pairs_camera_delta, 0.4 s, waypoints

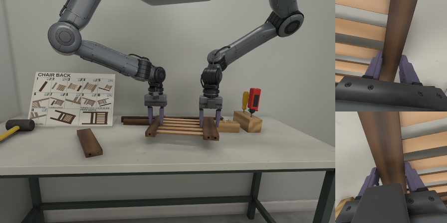R 184 54 876, -1 97 24, -99 -4 12, 59. L -53 43 906, -1 97 24, -99 -4 12, 39. Base. Camera 349, 4 -97 -25

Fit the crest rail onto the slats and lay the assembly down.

R: position x=-13 y=+28 z=-9 rotation rx=+0.6 ry=-10.9 rz=-1.2 grip=-10 | L: position x=-14 y=+33 z=-53 rotation rx=+1.1 ry=-10.4 rz=-1.3 grip=-39 | base forward=+0 left=+0 turn_left=+0.0
